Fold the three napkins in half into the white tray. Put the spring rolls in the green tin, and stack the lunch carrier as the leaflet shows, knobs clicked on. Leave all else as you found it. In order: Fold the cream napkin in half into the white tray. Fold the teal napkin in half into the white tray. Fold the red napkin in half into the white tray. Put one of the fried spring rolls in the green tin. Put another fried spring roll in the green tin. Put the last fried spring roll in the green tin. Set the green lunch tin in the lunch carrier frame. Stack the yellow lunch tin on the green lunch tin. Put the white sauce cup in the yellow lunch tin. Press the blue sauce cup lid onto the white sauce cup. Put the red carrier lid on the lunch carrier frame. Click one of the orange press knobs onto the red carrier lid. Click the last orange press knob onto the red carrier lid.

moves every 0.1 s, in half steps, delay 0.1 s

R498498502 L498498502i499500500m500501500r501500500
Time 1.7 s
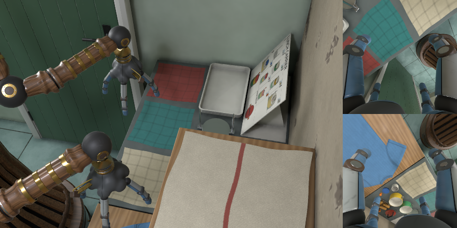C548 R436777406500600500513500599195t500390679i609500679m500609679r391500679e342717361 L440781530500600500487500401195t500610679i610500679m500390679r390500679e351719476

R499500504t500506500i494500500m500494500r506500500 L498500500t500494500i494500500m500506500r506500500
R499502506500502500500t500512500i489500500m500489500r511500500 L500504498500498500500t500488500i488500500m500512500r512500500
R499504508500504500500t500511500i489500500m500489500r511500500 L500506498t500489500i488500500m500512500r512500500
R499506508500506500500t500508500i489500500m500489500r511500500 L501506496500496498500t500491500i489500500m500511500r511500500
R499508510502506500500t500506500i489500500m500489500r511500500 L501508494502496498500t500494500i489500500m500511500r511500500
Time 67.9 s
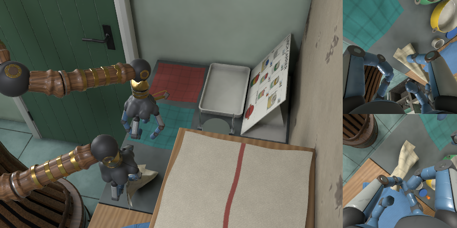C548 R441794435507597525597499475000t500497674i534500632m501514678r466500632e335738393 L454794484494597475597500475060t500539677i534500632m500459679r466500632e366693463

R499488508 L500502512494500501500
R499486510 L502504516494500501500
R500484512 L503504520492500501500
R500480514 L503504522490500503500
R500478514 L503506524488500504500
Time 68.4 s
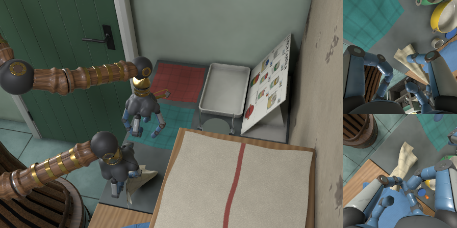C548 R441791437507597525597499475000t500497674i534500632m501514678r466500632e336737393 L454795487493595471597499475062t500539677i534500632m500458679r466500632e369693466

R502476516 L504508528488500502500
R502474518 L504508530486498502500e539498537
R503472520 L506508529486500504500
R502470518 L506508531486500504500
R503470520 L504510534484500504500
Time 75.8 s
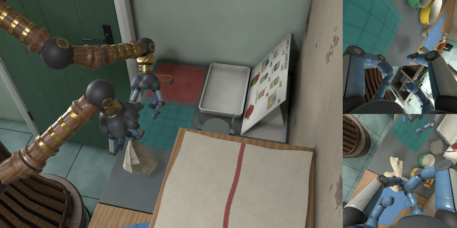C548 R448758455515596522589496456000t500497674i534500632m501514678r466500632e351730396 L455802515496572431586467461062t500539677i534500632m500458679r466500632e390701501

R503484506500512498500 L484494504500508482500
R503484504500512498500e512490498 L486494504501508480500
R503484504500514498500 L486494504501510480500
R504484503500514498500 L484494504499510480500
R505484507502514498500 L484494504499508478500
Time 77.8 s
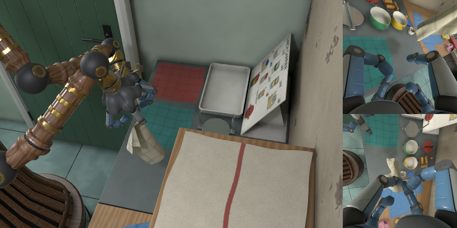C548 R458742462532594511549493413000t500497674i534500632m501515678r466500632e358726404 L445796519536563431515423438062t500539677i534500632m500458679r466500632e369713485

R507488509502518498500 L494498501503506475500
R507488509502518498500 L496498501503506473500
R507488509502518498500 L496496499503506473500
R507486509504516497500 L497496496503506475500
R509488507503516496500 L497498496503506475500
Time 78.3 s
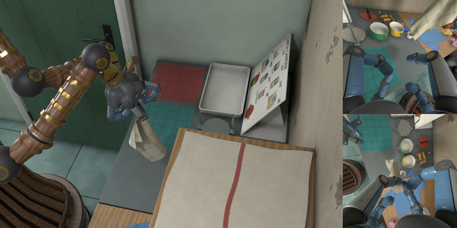C548 R461739464535593507533495406000t500497674i534500632m501515678r466500632e361725407 L445795519546555430493424436062t500539677i534500632m500458679r466500632e364717485

R509488507503518496500 L497498494503504475500
R507488509504518497500 L497496490505504475500
R509488509503518496500 L497496490505504473500
R507490509503516496500 L498498488505504473500e492504497
R507490509505516495500 L498498488505502475500
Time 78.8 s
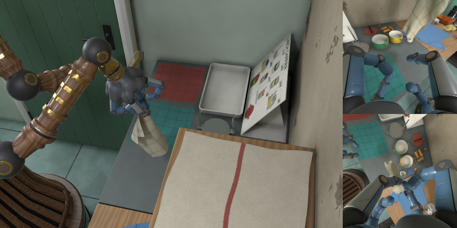C548 R464736466539592504517498401000t500497674i534500632m501515678r466500632e363723410 L445795516555545430472431434062t500539677i534500632m500458679r466500632e359720484

R509490509505518495500 L500498488505502475500
R509490509505518495500 L498498486505502475500
R509490509505516495500 L498498484505502475500
R507492509505516495500 L500496484507500475500
R507492509505516495500 L500498484507500477500
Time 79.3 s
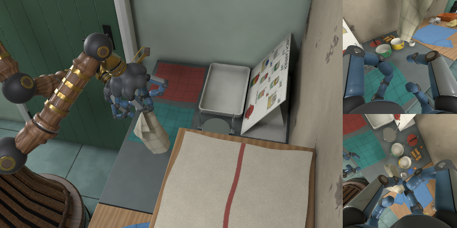C548 R467734469543590503501503400000t500497674i534500632m501515678r466500632e364723414 L446794513563535430455443431062t500539677i534500632m500458679r466500632e355721482

R509492509505516495500e509492505 L500498484505502477500
R509492509505516495500 L500498484505502477500
R507492507505514493500 L502498482505500477500
R507490509505514493500 L504498481505500477500
R507492509505514495500 L502498484505500477500
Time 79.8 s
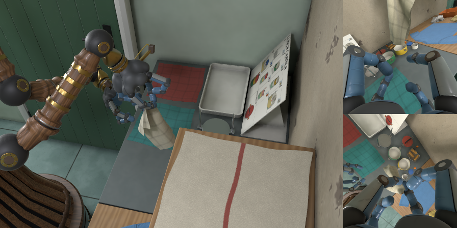C548 R470732471547588501486508401000t500497674i534500632m501515678r466500632e365722416 L447794508569524432444459428062t500539677i534500632m500458679r466500632e351722481

R507492507505514495500 L500498484505500479500
R507494507505514495500 L502498484505500479500
R507494509505514495500 L504498481503500479500
R507494507503512496500 L502500484504500481500
R507494507503512496500 L502500484506500483500
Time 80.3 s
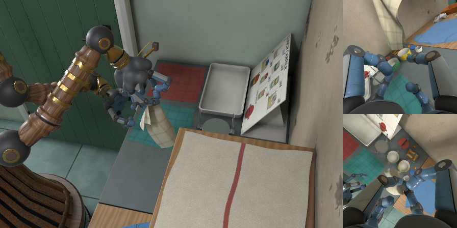C548 R473731473550586498473514405000t500498674i534500632m501515678r466500632e366722419 L449793503572513432437474427062t500539677i534500632m500458679r466500632e348724481

R505494507505512495500 L502498486504500483500
R505494507505510495500 L502498486504500483500
R505496505503510496500 L502498486504500485500
R505496505504510497500 L502498486502500486500
R505496505504510497500 L502500488502500486500
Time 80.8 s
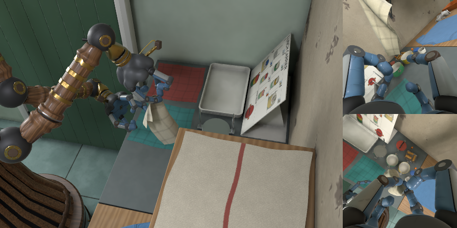C548 R476730475553585497464519409000t500498673i534500632m501515678r466500632e366721422 L450793499574505433434487426062t500539677i534500632m500458679r466500632e347725482

R503496506504508497500 L502500488502500488500
R503496504502506498500 L501500490503500490500
R502496502502506498500 L501498490503500490500
R501498504502506498500 L501498492503500492500
R501498504502506498500 L501498492503500492500
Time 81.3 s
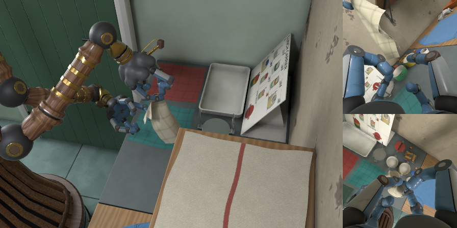C548 R477729476554584495458522412000t500498673i534500632m501515678r466500632e367721424 L451793496574498433433496426062t500539677i534500632m500458679r466500632e346727484

R501496504502504498500 L501498494501500494500e493510509
R498498502502502498500 Le491510507
L498498498500500498500
hold
hold
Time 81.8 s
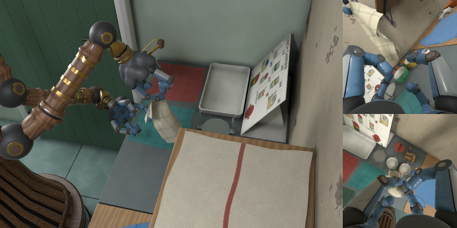C548 R478729477555583495456524414000t500498673i534500632m501515678r466500632e367721425 L452793495574496432432500426062t500539677i534500632m500458679r466500632e345728485

hold
R498498500
hold
hold
hold
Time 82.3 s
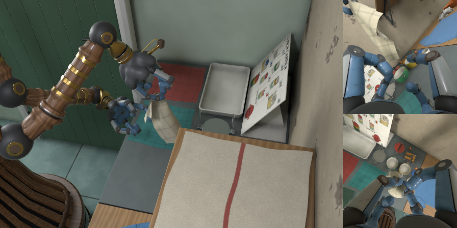C548 R478729477555583495456524414000t500498673i534500632m501515678r466500632e367721425 L452793495574496433432500426062t500539677i534500632m500458679r466500632e345728485

hold
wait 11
Lt500490502m500507501
hold
Lt500489501m500507501
Lt500489499m500507501
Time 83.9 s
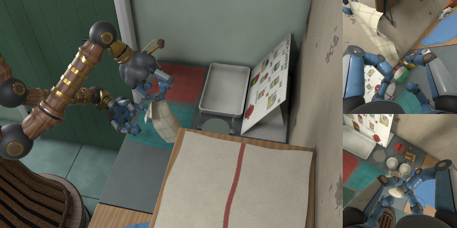C548 R478729477555583495456524414000t500498673i534500632m501515678r466500632e367721425 L452793495574496433432500426050t500532679i534500632m500462680r466500632e345728485

Lt500491498m500507501
Lm500508500
Lm500510498
hold
hold
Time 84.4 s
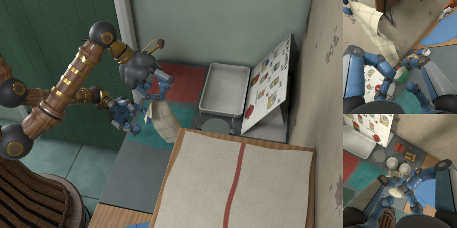C548 R478729477555583495456524414000t500498673i534500632m501515678r466500632e367721425 L452793495574496433432500426028t500520678i534500632m500473680r466500632e345728485

L503500492500496500500
L510500481500492498500
L516500472497490496500
L522502465495486495500
L525502460495484495500
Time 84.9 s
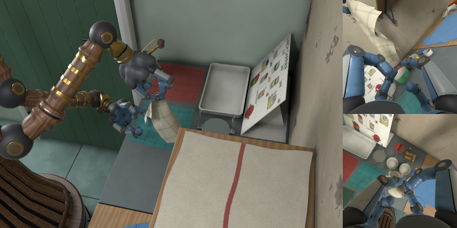C548 R478729477555583495456524414000t500498673i534500632m501515678r466500632e367721425 L454793492577494436436500423023t500520677i534500632m500477679r466500632e345727483

L525502458497484494500
L525500460497486494500
L523500463497486496500e505492493
L518502469497488496500e496500499
L511500476498492498500e496502501
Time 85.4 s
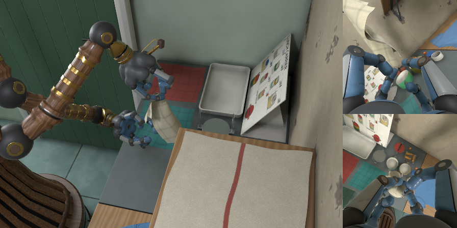C548 R478729477555583495456524414000t500498673i534500632m501515678r466500632e367721425 L462794481584487448448500415023t500520677i534500632m500477679r466500632e347723479

L503500490e498502502
L500498498500498500500
L498498500
R498498500
R498496500
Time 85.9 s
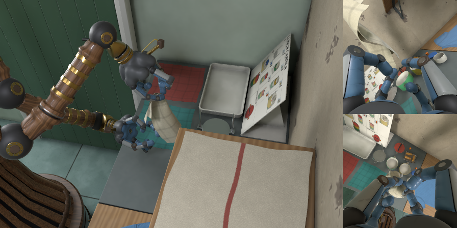C548 R478729477555583495456524414000t500498673i534500632m501515678r466500632e367721425 L464794478586486452451500413023t500520677i534500632m500477679r466500632e346723479

R498490500 L498494500497500496500
R496484501 L498488500495500493500e498514516
R496478501 L498486500495500491500e493520521
R496476501 L498486500494500489500e497518523
R498476500 L499484496494500489500
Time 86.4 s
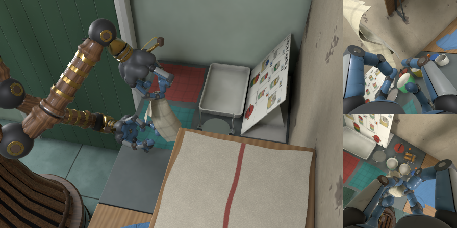C548 R478726476555583495456524414000t500498673i534500632m501515678r466500632e368720425 L464793478586481452451500413023t500520677i534500632m500477679r466500632e345725481

R498476500 L500484498494500489500
R498476500e516482496 L501484496492500489500
R498478500 L502484498492500489500
R498478498 L503484496494500489500
R496480501 L504484497497500490500
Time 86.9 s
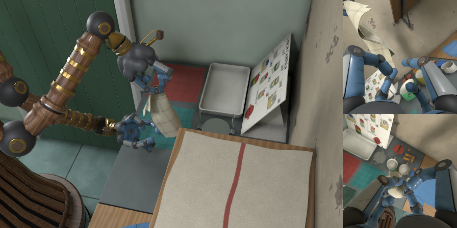C548 R478720476555583495456524414000t500498673i534500632m501515678r466500632e370717424 L465788477583469454451499413023t500520677i534500632m500477679r466500632e347727485

R498484502 L503484496497500492500
R498486500 L503486496497500494500
L505488495497500496500
R496496501 L507488493
R496498501 L509488491
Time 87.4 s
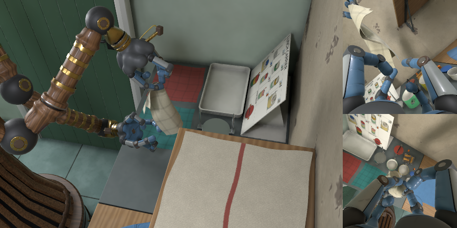C548 R478717477555583495456524413000t500498673i534500632m501515678r466500632e372715425 L467785476581463455451500413023t500520677i534500632m500477679r466500632e350727488

L513490490
L517492490
L519492489
L519492487
L519492487
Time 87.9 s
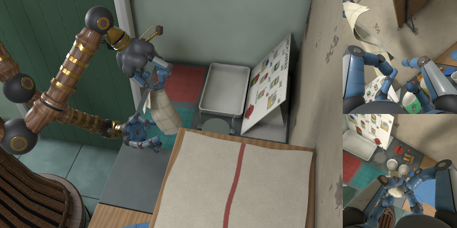C548 R478717477555583495456524414000t500498673i534500632m501515678r466500632e372715425 L471783473581462455451500413023t500520677i534500632m500477679r466500632e353726488

L519492489
L515492490
L511490492
L507490495
L505488495
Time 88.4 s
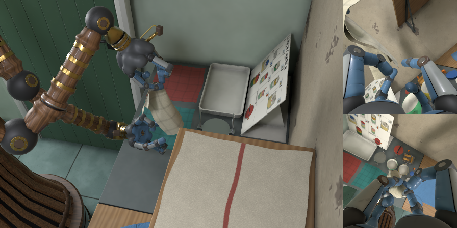C548 R478717477555583495456524414000t500498673i534500632m501515678r466500632e372715425 L476781470581462455451500413023t500520677i534500632m500477679r466500632e356725489

L502486498
L500484498
L500484500
L500482498
L498484498
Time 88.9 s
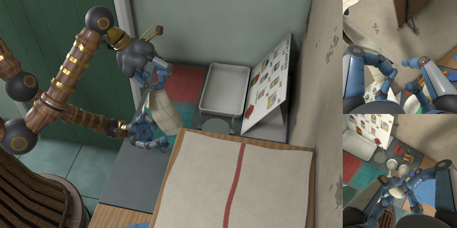C548 R478717477555583495456524414000t500498673i534500632m501515678r466500632e372715425 L478778469581463455451500413023t500520677i534500632m500477679r466500632e356723486

L498490500
hold
hold
hold
L496496501
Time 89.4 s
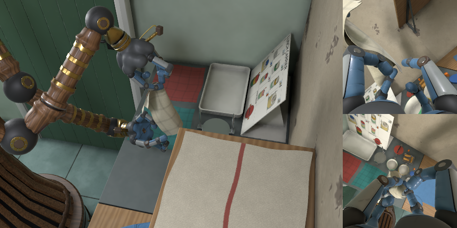C548 R478717477555583495456524414000t500498673i534500632m501515678r466500632e372715425 L478776469581462455451500413023t500520677i534500632m500477679r466500632e355722485

hold
hold
hold
hold
hold
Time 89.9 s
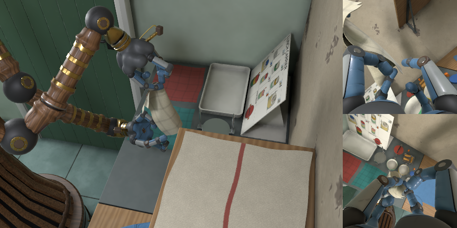C548 R478717476555583495456524414000t500498673i534500632m501515678r466500632e372715425 L478776469581462455451500413023t500520677i534500632m500477679r466500632e355722484

hold
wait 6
Lt500489499m500507499
Lm500509498
Lt500488498m500509498
Lt500487495m500510496
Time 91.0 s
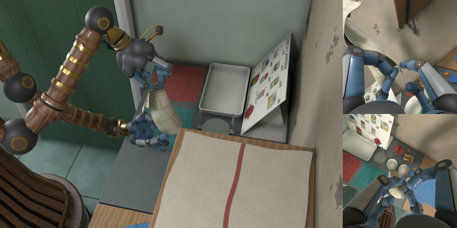C548 R478717477555583495456524414000t500498673i534500632m501515678r466500632e372715425 L478776469581462455451500413007t500511677i534500632m500484678r466500632e355722484

Lm500511496
Lm500511495
hold
Lm500513493
hold
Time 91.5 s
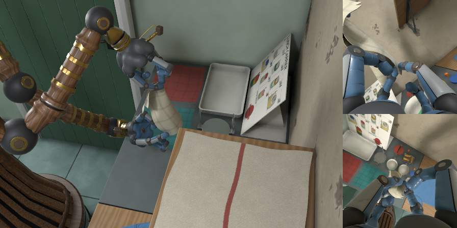C548 R478717477555583495456524414000t500498673i534500632m501515678r466500632e372715425 L478776469581462455451500413000t500506676i534500632m500487678r466500632e355722484

hold
Lm500513493
hold
hold
hold
hold
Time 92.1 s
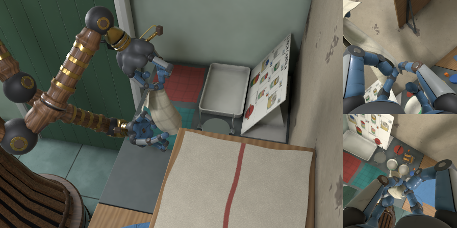C548 R478717477555583495456524414000t500498673i534500632m501515678r466500632e372715425 L478776469581462455451500413000t500506676i534500632m500488678r466500632e355722484

hold
hold
hold
hold
hold
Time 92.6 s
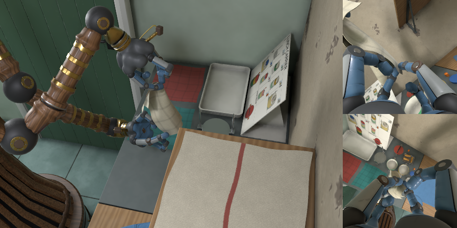C548 R478717477555583495456524414000t500498673i534500632m501515678r466500632e372715425 L478776469581462455451500413000t500506676i534500632m500488678r466500632e355722484

hold
hold
hold
hold
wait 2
R498498498 L496496503500502502500
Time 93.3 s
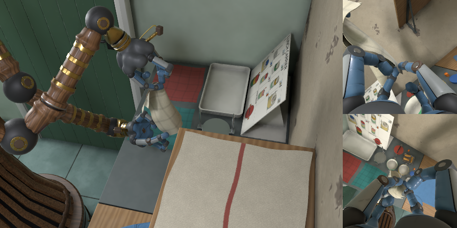C548 R478717477555583495456524414000t500498673i534500632m501515678r466500632e372715425 L478776469581462455451500413000t500506677i534500632m500488678r466500632e355722484

L495496507503504504500
R497498496 L493494509503504506500
R497498494 L491494511503504506500
R497498494500500502500 L491492511505506505500
R499500494 L491492511505508507500
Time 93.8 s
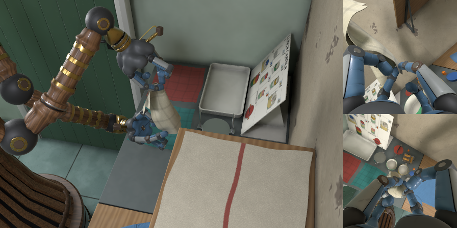C548 R478717476555583495456524414000t500498673i534500632m501515678r466500632e372715425 L477775471581467452448500414000t500506677i534500632m499488678r466500632e353722482

R499500494 L490490515505508509500
R499502492 L490488515507508509500
R499500492500498500500 L490486515507508509500
R499502492 L488486516508508511500
R497502490500498500500 L488486518508508511500
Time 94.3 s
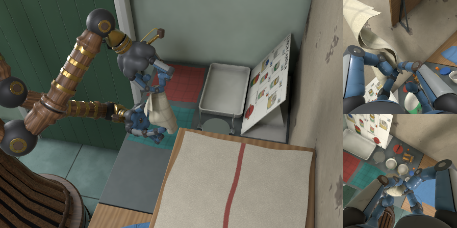C548 R479717474554584495456523413000t500498673i534500632m501515678r466500632e372716424 L475774474579477443442500419000t500506677i534500632m499488678r466500632e348721478

R497504490500496502500 L488484520510510511500
R499504490 L489482522510512511500
R499504490500496500500 L488482520510512511500
R499506490500496502500 L488482520512510513500
R497506490502496502500 L487480522512512513500e502502502
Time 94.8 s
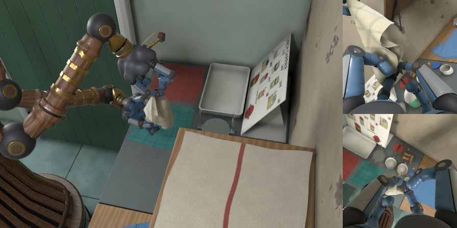C548 R479719471553584497458523412000t500498673i534500632m501515678r466500632e371717422 L472770479575492434434500425000t500506677i534500632m499489678r466500632e344722476

R496506488502494502500 L488478520512512513500
R496508488500494502500 L491478521514512512500
R496510488500494502500 L490476519513512510500
R495510491500494502500 L489476522514512512500
R495510491500494500500 L490474519514512512500
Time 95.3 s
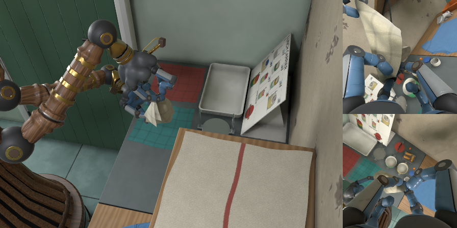C548 R478722468552586500463523410000t500498673i534500632m501515678r466500632e369718419 L469765485567509427426500432000t500506677i534500632m499489678r466500632e344723476

R495510491500494502500 L490474519513514510500
R494512489500494502500 L490472519513514510500
R494514489500492502500 L493470521515512510500
R494516489500490502500e496502482 L492470519515512510500
R494516489500490502500 L490470517515512510500
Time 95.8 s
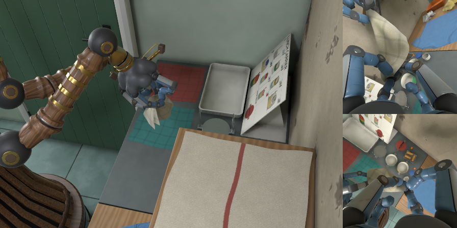C548 R478725465550586504468522408000t500498673i534500632m501515678r466500632e367721417 L467759490556527422419500441000t500506677i534500632m499489678r466500632e346725480

R494518489501490504500 L492468517515512510500
R493520491501488504500 L492466517515512510500
R493520491500488502500 L494466517515512508500
R495520491500488502500 L494468517515512508500
R495520491501488504500m499488494 L494466515515512508500
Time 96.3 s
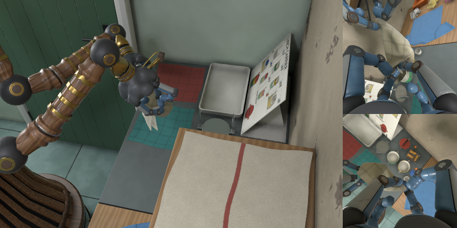C548 R477731462547588509477522405000t500498673i534500632m501515678r466500632e364722413 L465751495544544422413500451000t500506676i534500632m499488678r466500632e351725485

R493520491501488504500 L494466515515512508500
R493520493502486502500 L494468513515512506500e536486511
R493520491502486502500 L496468513515510506500e534488514
R493518491500488502500 L497468510513508504500e523506533
R495516495500490502500 L497472510511508505500e507534570
